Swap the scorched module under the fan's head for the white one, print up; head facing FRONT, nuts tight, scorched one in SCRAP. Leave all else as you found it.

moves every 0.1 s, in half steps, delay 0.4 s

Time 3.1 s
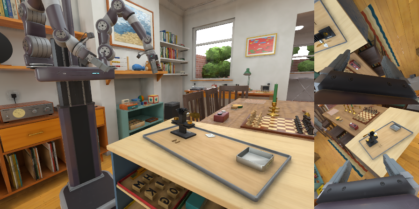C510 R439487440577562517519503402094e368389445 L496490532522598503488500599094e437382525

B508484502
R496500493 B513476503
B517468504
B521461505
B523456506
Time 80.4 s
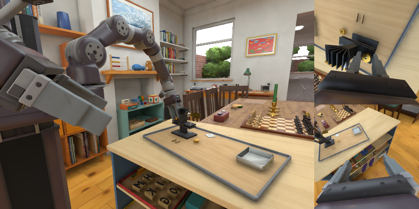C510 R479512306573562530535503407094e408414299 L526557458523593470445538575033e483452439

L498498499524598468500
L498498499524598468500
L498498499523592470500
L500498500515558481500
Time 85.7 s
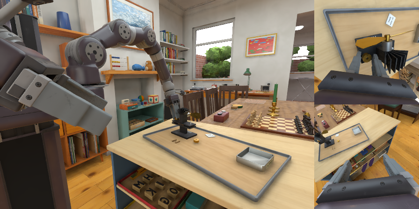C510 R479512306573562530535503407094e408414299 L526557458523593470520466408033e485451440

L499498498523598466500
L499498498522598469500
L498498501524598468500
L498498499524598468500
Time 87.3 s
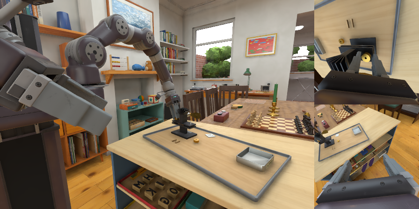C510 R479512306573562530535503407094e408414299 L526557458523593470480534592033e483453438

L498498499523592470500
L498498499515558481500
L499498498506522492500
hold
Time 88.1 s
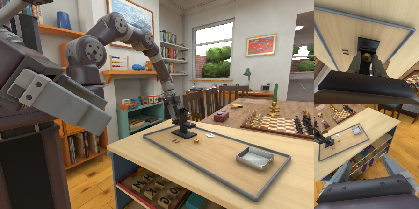C510 R479512306573562530535503407094e408414299 L526557458523593470580500560033e482454437

L499498498500500500497
hold
L499498498500500500497
hold
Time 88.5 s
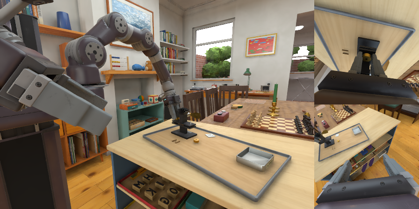C510 R479512306573562530535503407094e408414299 L526556458523593470579500561027e482454437

L499498498499494502500
L499498498489458514496
L499498498480420525508
L498498499474402533500
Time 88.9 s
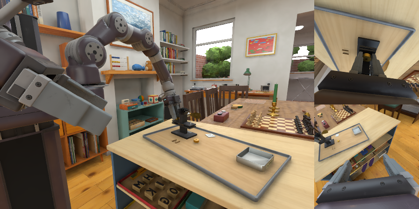C510 R478511306573562530535503407094e408414299 L526556458523593470579500561025e482454437

L499496498475398534508
L499498498475398534508
L499498498474398533500
L499498498474398533508
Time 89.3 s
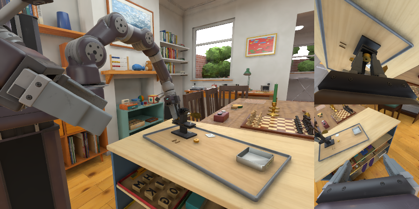C510 R479512306573562530535503407094e408414299 L526557458523593471550514586026e482454437

L499498498474398533500
L498498499474398533500
L498498499476398532500
L498498499477398534500
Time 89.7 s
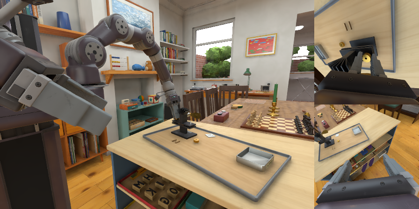C510 R479512306573562530535503407094e408414299 L526556458523593470473535590027e483453438

L498498499475398534500
L499498498474398533500
L499500498477398534500
L498498499475398534500
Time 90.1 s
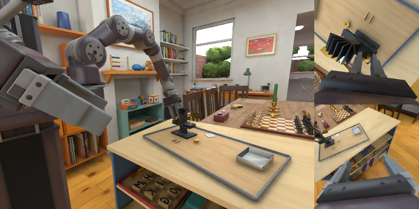C510 R479512306573562530535503407094e408414299 L526556458523593470413533537027e483452439

L498498499474398533500
L498498499476398532500
L499498498477398534500
L499498498475398534500
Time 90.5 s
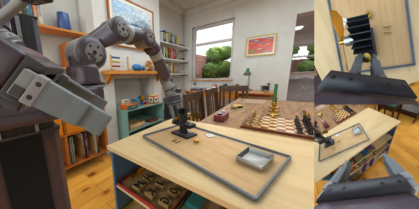C510 R478512306573562530535503407094e408414299 L526556458522593470408510461026e484451439

L499498498474398533500
L499498498476398532500
L498498499476402532500
L498498499481422526500
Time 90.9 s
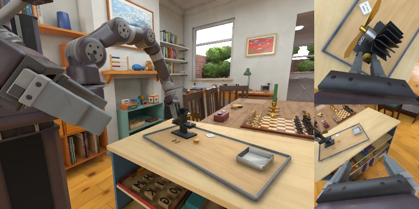C510 R478511306573562530535503407094e408414299 L526556458523593470462480410026e484451440

L498498499487444518500
L499498498493468510500
L499498498495484506510
L499498498499494502507
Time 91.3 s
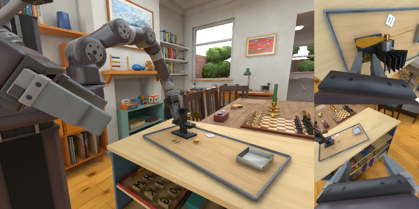C510 R479512306573562530535503407094e408414299 L526556458523593470536463414027e484450440

hold
hold
L498498501500500500500
hold
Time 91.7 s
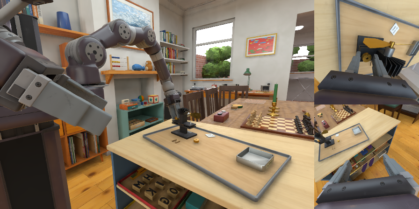C510 R478512306573562530535503407094e408414299 L526556458523593470556462426036e485450440

hold
hold
L498498499511540486500
L498498499519580474500
L499496498524596468500
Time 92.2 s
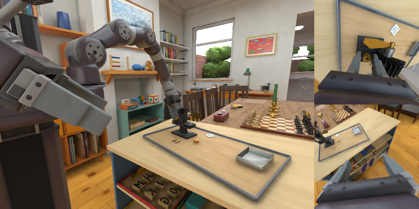C510 R479512306573562530535503407094e408414299 L526556458523593470556462426033e485450440

L498498499524598468500
L498498501524600468500
L498498499524598468500
L499498498524598468500
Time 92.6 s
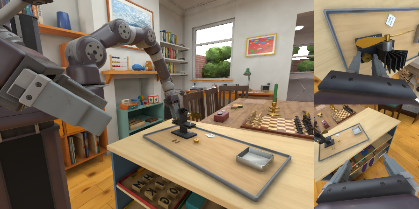C510 R479512306573562530535503407094e408414299 L526556458523593470520465408033e484451440

L499498498524598468500
L499498498522598469500
L498498499522598469500
L498498501524598468500
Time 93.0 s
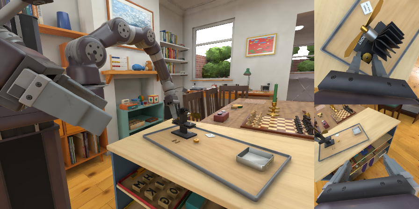C510 R479512306573562530535503407094e408414299 L526556458523593471447487416033e484451440

L498498499524598468500
L499498498524598468500
L499498498524598468500
L499498498524598468500
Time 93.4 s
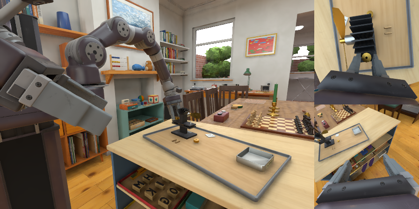C510 R479512306573562530535503407094e408414299 L526556458523593470405515474033e484452439

L498498499524598468500
L498498499524598468500
L498498499524598468500
L500496500524598468500
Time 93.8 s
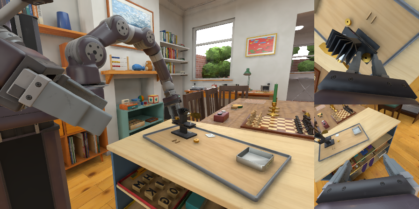C510 R479512306573562530535503407094e408414299 L526556458523593471418535546033e483452439

L499498498524600468500
L499498498524598468500
L498498499524598468500
L498498501524598468500
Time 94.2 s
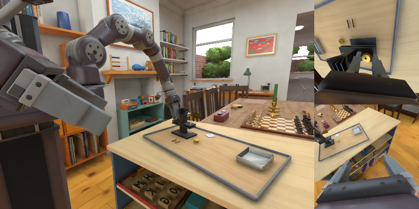C510 R479512306573562530535503407094e408414299 L525557458523593470480534592033e483453438

L498498499523592470500
L499498498515558481500
hold
hold
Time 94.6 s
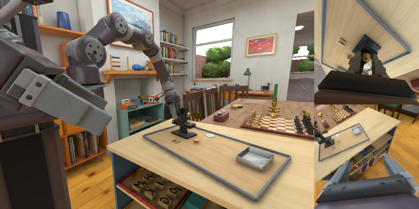C510 R479512306573562530535503407094e408414299 L526556458523593470553514583033e482454437

L498498501500500500497
hold
L498498499500500500497
hold
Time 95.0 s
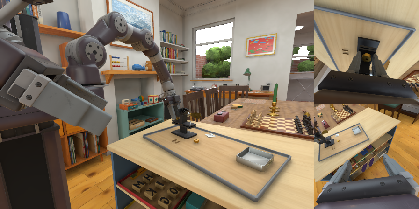C510 R479512306573562530535503407094e408414299 L526556458523593471580500561033e482454437

L499496498500500500497
hold
L499498498500500500497
hold
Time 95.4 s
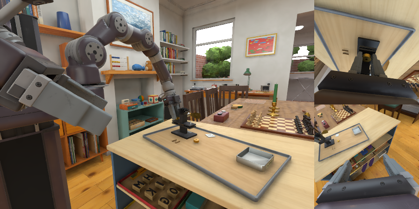C510 R479512306573562530535503407094e408414299 L525557458523593470580500560027e482454437

L499498498498492501500
L499498498489458514496
L499498498481420526508
L497498497474400533500
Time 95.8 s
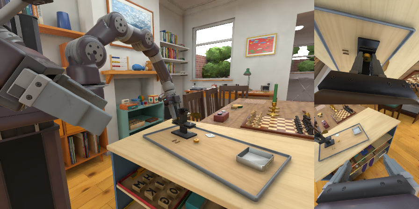C510 R478511306573562530535503407094e408414299 L526556458523593470580500560025e482454437

L497496497474400533508
L499496498474398533508
L500498500474396533500
L499498498474398533508
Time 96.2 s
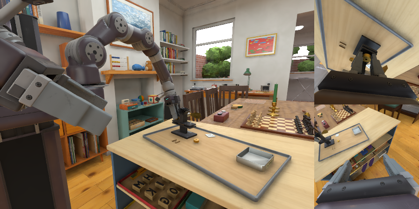C510 R479512306573562530535503407094e408414299 L526557458523593471549514586026e482454437

L499498498474398533500
L499498498474398533500
L500498500475396534500
L500498500475396534500
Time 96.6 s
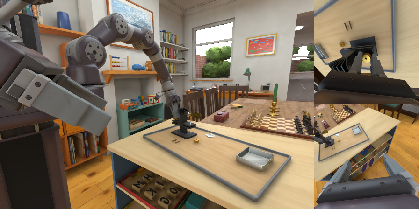C510 R478511306573562530535503407094e408414299 L526556458523593471473535590027e483453438

L499498498474398533500
L499498498476398532500
L498498499475396534500
L498498499475396534500
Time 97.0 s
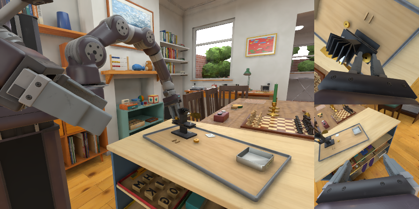C510 R478512306573562530535503407094e408414299 L526556458523593470413533537027e483452439

L498498499475398534500
L498498499477398534500
L499498498476398532508
L499500498476396532500
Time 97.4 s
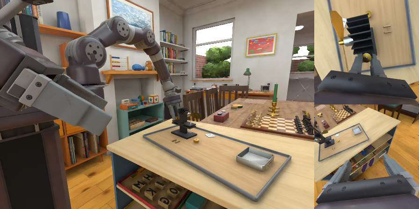C510 R479512306573562530535503407094e408414299 L526556458523593470408510461026e484452439

L498500499474398533500
L499498498475400534508
L499498498474402533500
L499498498481422526508
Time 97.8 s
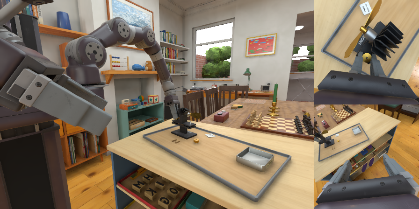C510 R479512306573562530535503407094e408414299 L526556458523593470462481410025e484451440

L499498498487446518500
L499498498493468510500
L499498498497482503510
L499498498498492501507
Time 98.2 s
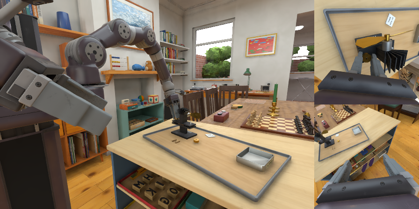C510 R479512306573562530535503407094e408414299 L526556458523593470536463414026e484451440

hold
hold
hold
hold
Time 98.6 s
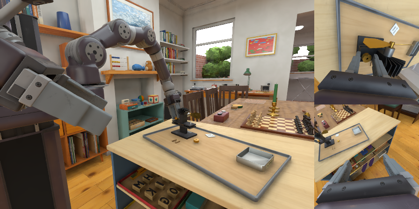C510 R479512306573562530535503407094e408414299 L526556458523593471556462426036e485450440

hold
L498498499511540486500
L498498499519580474500
L499498498525596470500
L500498500524598468500
L498498501524598468500
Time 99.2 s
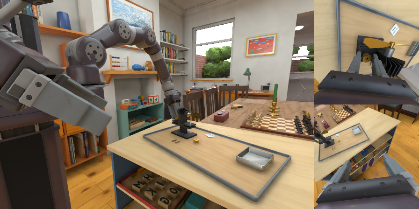C510 R479512306573562530535503407094e408414299 L526556458523593470553462424033e484450440

L498498499524598468500
L499498498524598468500
L499498498523594470500
L499496498513558482500
